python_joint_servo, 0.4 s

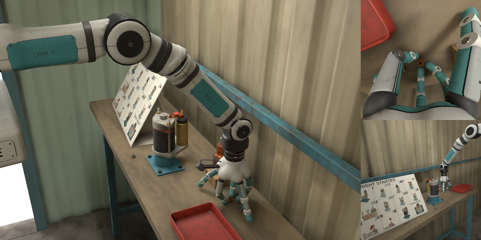R joints 7 79 59 0 42 -17, 711 -80 15, 0 0 -100, 98 18 0, 28, tips 0 -22 146, 103 -34 137, 12 16 146, -14 19 146, -106 -34 135. Torso joints 898. Camera 132 -825 757, 42 78 -45, 88 -47 0
arm.servo_j([0.124, 1.386, 1.022, 0.001, 0.733, -0.305])
arm.gripper.move(0.028)
arm.move_thumb(0.000, -0.022, 0.146)
arm.move_index(0.103, -0.034, 0.137)
arm.move_middle(0.012, 0.016, 0.146)
arm.move_ring(-0.014, 0.019, 0.146)
arm.move_little(-0.106, -0.034, 0.135)
torso.move(0.898)

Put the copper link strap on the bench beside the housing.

arm.servo_j([0.117, 1.236, 1.150, 0.000, 0.755, -0.399])
arm.gripper.move(0.031)
arm.move_thumb(0.000, -0.024, 0.146)
arm.move_index(0.112, -0.037, 0.130)
arm.move_middle(0.013, 0.019, 0.147)
arm.move_ring(-0.014, 0.020, 0.147)
arm.move_little(-0.112, -0.037, 0.130)
